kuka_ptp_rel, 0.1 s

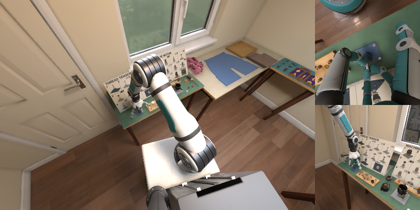R joints -23 51 99 0 29 -6, 553 208 44, 0 0 -100, 88 47 0, 14, tips 0 -15 132, 97 -31 141, 9 12 132, -9 11 132, -98 -32 140. Torso joints 772. Camera 11 171 906, 53 -14 -84, -24 -97 0

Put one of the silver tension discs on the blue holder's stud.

PTP_REL {A1 0.05, A2 -0.21, A3 0.14, A4 0.00, A5 0.07, A6 -0.05}
GRIP(0.0)
